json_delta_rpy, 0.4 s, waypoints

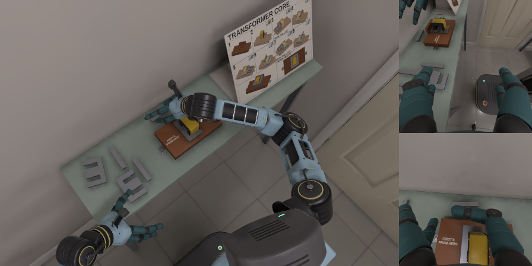R 591 -176 125, 63 6 -77, 10 -100 0, 63, tips 19 -92 115, 19 -13 111, -19 61 131, -19 -61 131. L 352 112 139, 7 -76 -64, -100 -9 0, 112, tips 19 66 131, 19 -66 131, -19 -66 131, -19 66 131. Base. Camera 141 153 1075, 29 -32 -90, -64 -77 7

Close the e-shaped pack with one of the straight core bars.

{"right": {"position": {"x": 29.4, "y": 9.0, "z": -33.7}, "rotation": {"roll": 0.1, "pitch": -0.5, "yaw": 0.1}, "thumb": {"thumb_x": 0.0, "thumb_y": -0.1, "thumb_z": 0.0}, "index": {"index_x": 0.0, "index_y": 0.1, "index_z": 0.0}, "middle": {"middle_x": 0.0, "middle_y": 0.0, "middle_z": -0.1}, "ring": {"ring_x": 0.0, "ring_y": -0.1, "ring_z": -0.1}}, "left": {"position": {"x": 0.3, "y": 0.1, "z": -0.2}, "rotation": {"roll": -0.1, "pitch": 0.0, "yaw": 0.0}, "thumb": {"thumb_x": 0.0, "thumb_y": -0.2, "thumb_z": 0.1}, "index": {"index_x": 0.0, "index_y": 0.1, "index_z": -0.5}, "middle": {"middle_x": 0.0, "middle_y": 0.0, "middle_z": 0.1}, "ring": {"ring_x": 0.0, "ring_y": 0.5, "ring_z": 0.3}}, "base": {"forward": 0.0, "left": 0.1, "turn_left": 0.0}}
